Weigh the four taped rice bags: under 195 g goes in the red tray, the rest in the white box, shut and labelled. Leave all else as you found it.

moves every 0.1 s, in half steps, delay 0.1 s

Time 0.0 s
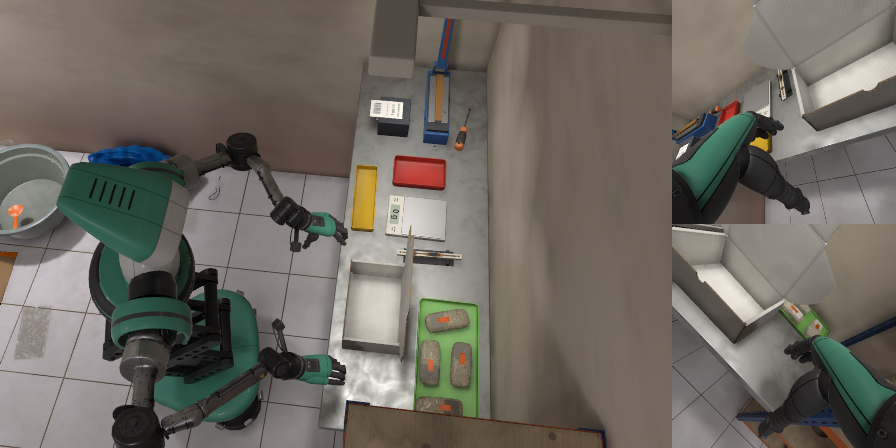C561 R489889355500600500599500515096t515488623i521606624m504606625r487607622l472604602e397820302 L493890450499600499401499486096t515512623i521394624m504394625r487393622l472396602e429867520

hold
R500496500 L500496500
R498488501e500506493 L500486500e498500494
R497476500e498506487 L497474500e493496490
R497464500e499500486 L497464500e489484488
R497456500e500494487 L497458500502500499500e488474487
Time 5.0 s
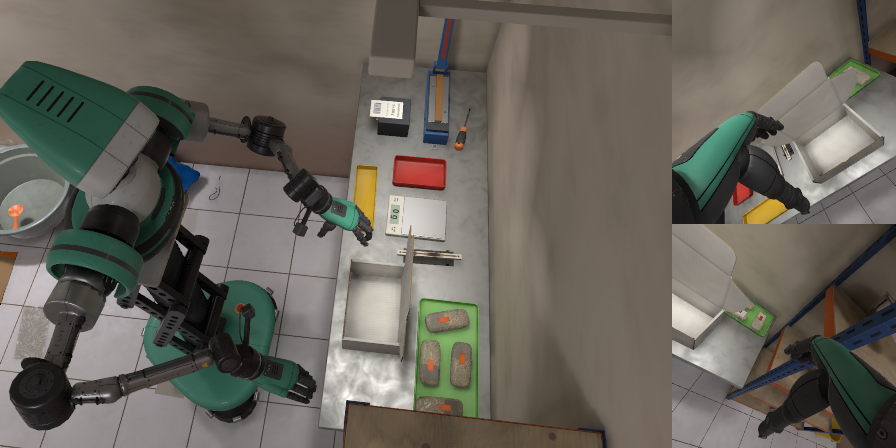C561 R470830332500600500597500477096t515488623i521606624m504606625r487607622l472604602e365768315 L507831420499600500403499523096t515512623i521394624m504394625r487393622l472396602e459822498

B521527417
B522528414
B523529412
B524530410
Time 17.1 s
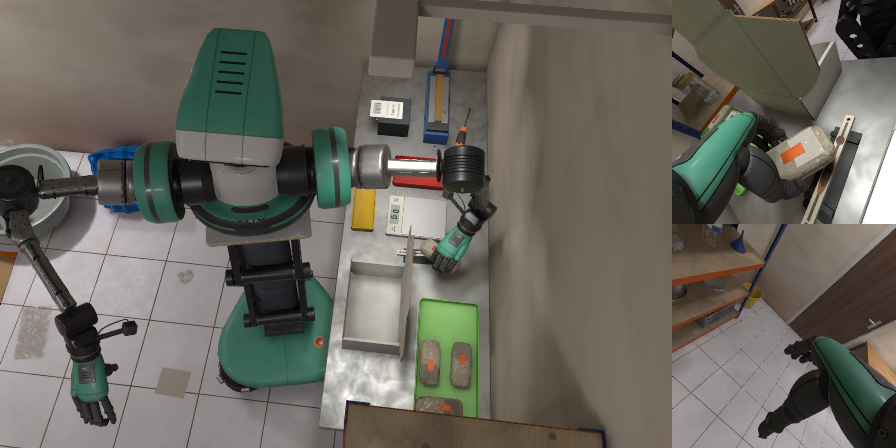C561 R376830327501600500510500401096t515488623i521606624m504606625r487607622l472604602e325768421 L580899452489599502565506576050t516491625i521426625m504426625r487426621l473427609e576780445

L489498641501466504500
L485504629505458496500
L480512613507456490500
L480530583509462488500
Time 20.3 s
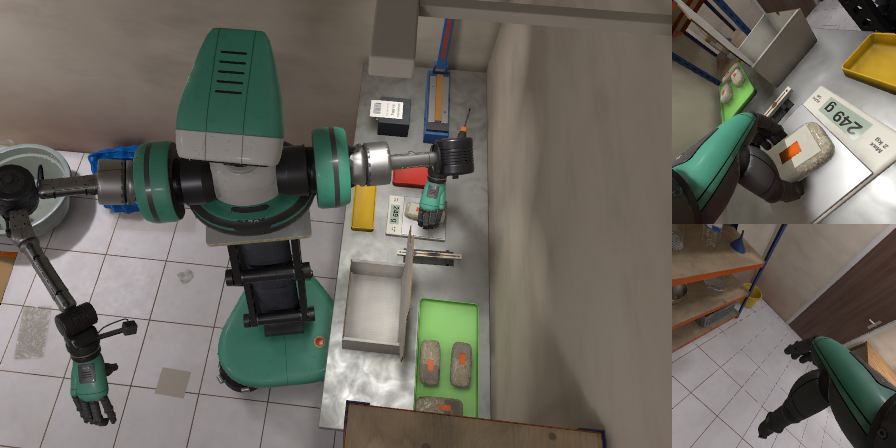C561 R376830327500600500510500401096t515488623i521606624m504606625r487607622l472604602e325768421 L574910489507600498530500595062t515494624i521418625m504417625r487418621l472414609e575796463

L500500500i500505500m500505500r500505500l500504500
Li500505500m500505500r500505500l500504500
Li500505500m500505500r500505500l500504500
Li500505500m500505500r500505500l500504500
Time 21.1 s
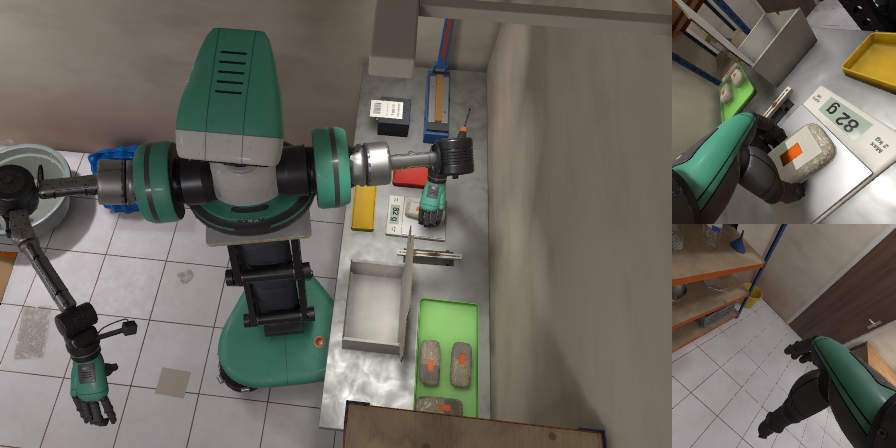C561 R376830327501600500510500401096t515488623i521606624m504606625r487607622l472604602e325768421 L574910489507600498530500595055t515496624i521424625m504428626r487427622l472424609e575796463

Lt500483500i500509499m501503499
Lm501505499
L500494500t500484499i499509499m500506499r500503499l500502500
L497472500
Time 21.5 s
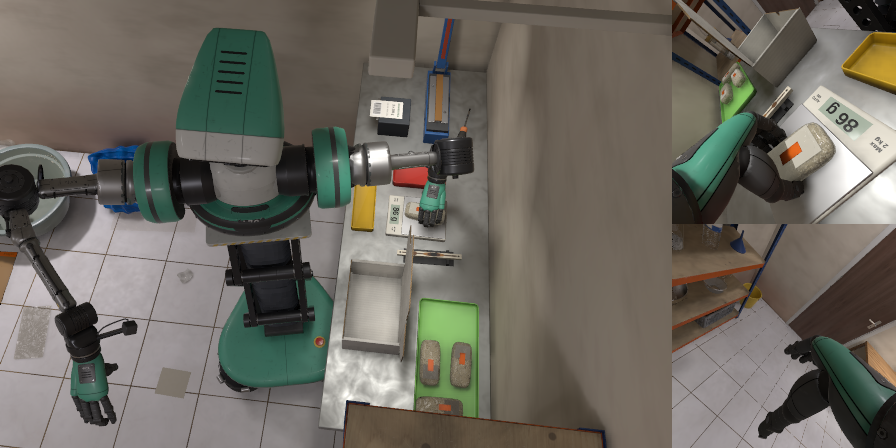C561 R376830327500600500510500401096t515488623i521606624m504606625r487607622l472604602e325768421 L574910489507600498530500595051t515492625i521427625m504427625r488427622l472429609e575796463

L492448499
L472438493500504500500
L449436489500508500500
L420434480500516503500
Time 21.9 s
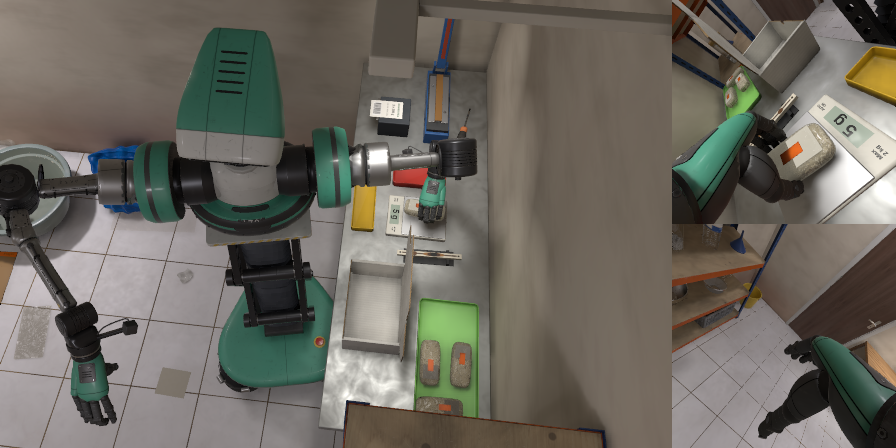C561 R376830327500600500510500401096t515488623i521606624m504606625r487607622l472604602e326768421 L569899487507600498532500595050t516492625i521427625m504427626r488428621l472431609e576789457

L403428471501522504500e498444451
L394426460502530506500
L396428446503538508500
L398440435501546512500
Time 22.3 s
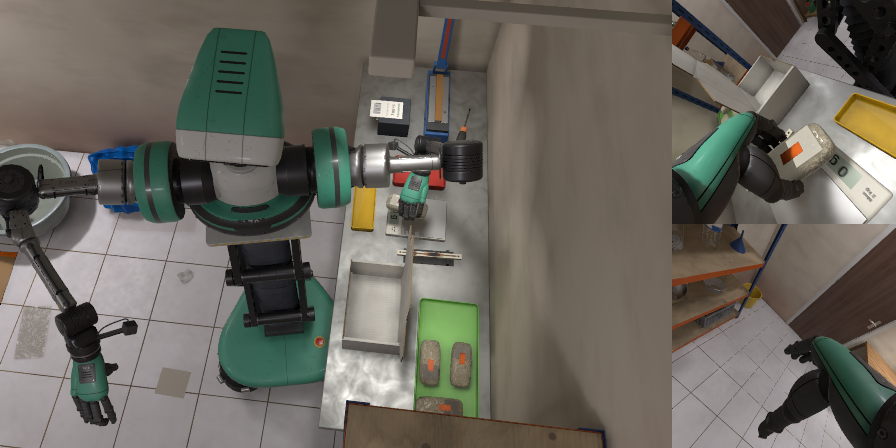C561 R376830327500600500510500401096t515488623i521606624m504606625r487607622l472604602e326768421 L549885480503600498550500587050t516492625i521427625m503428626r488428621l472431609e575777445

L402456424498550517500
L405474411493552520500
L409488403487550525500
L411502399481546527500e487488472
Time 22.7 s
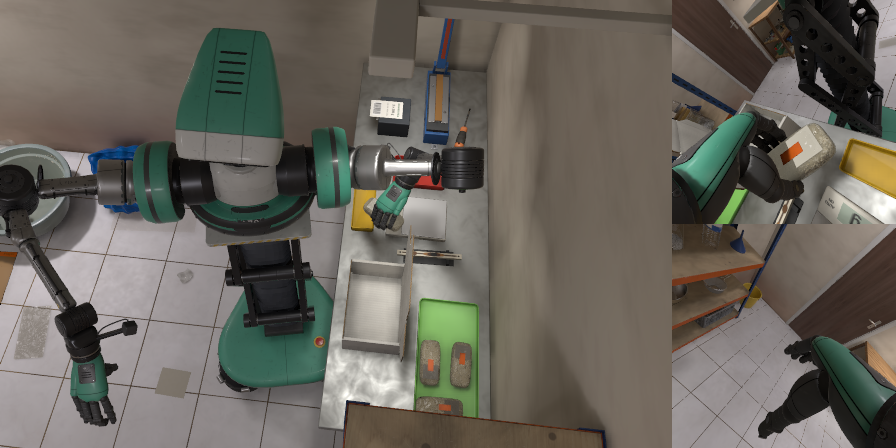C561 R376830327500600500510500401096t515488623i521606624m504606625r487607622l472604602e326768421 L532879465493600496573508568050t516492625i521427625m503428626r488428621l472431609e571766433

L414514400479540529500e498506487
L415524401475530527500e511528512
L415530404472520526500e524546535
L417536407471512525500t499485499r500501500
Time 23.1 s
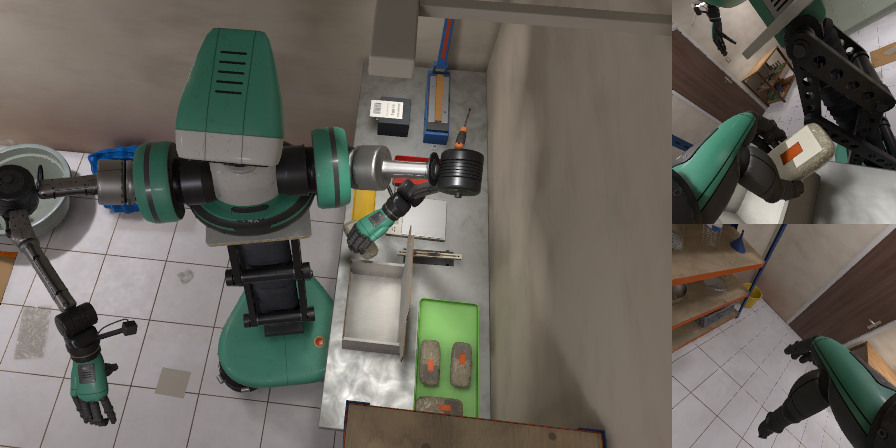C561 R376830327500600500510500401096t515488623i521606624m504606625r487607622l472604602e326768421 L512883442470594483583534544050t516492625i521427625m503428626r488428621l472431609e572771434

L421538409472508519500
L426542413474502512500
L430542415476498508500
L434540412480492500500
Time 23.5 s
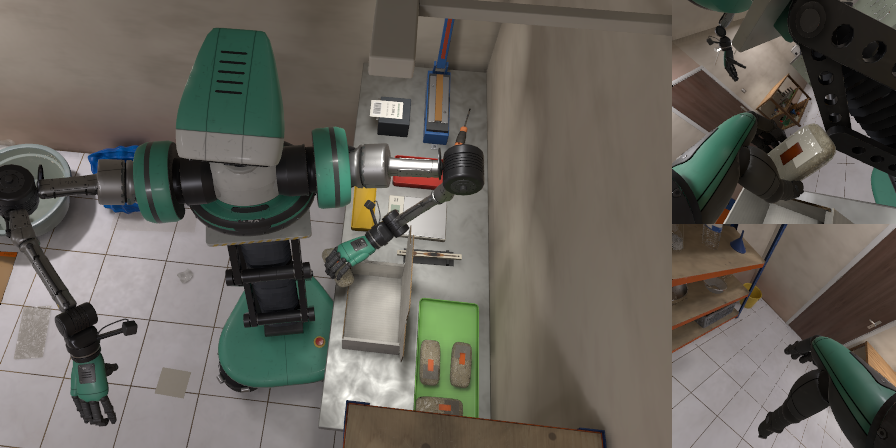C561 R376830327501600500510500401096t515488623i521606624m504606625r487607622l472604602e325768421 L497891425461586468580549534050t515492625i521427625m503428626r488428621l472431609e577789450

L438536412482488493500
L455524414488482487500
L477512417494478485500
L502496416500472483500e473550563
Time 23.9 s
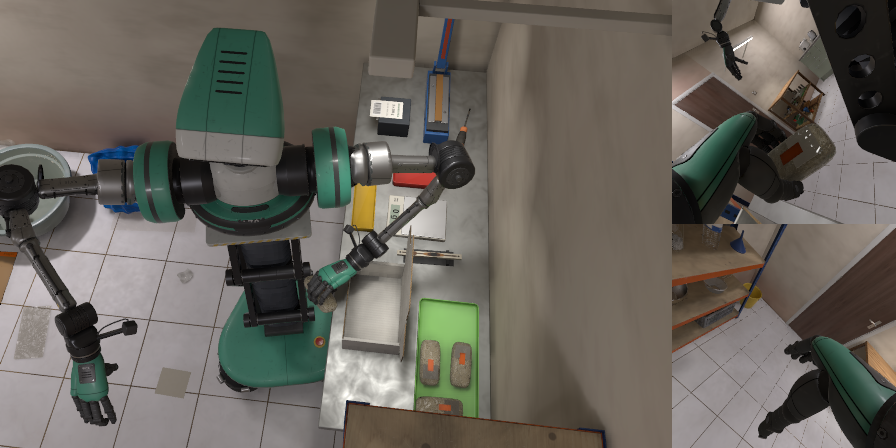C561 R376830327501600500510500401096t515488623i521606624m504606625r487607622l472604602e325768421 L488896409469585458580547536050t515492625i521427625m504428626r488428621l472431609e573806465

L520484414508468484500e450560603
L546468418514464489500
L568458424518460497500
L577460442518458501500
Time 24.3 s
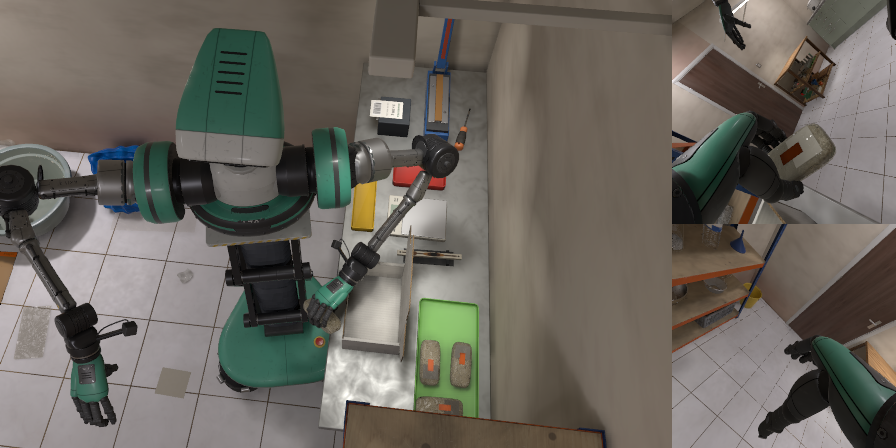C561 R376830327501600500510500401096t515488623i521606624m504606625r487607622l472604602e326768421 L494893393486590459574537556050t515492625i521427625m503428626r488428621l472431609e561818486

L578468461520456503500
L577480479524452505500
L580488492528448507500
L576494505531448504500
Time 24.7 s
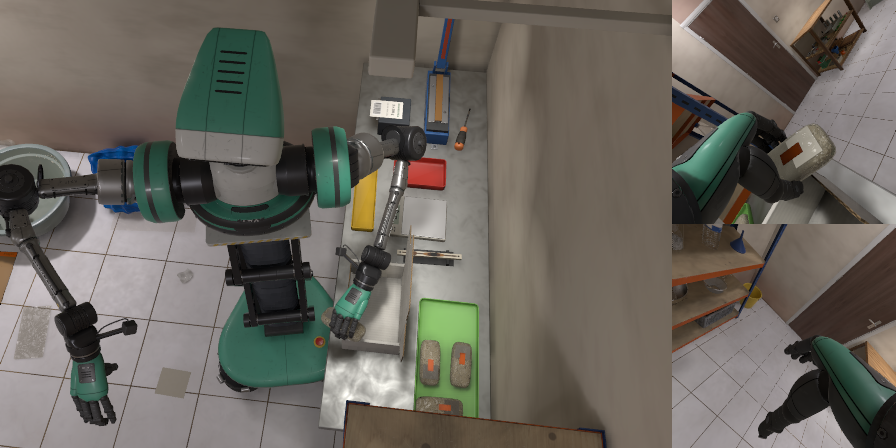C561 R376830327501600500510500401096t515488623i521606624m504606625r487607622l472604602e326768421 L510888387494595471552528581050t515492625i521427625m503428626r488428621l472431609e543828499

L573498517530450500500
L565506533530454493500
L559516545527460489500
L540526540520472490500
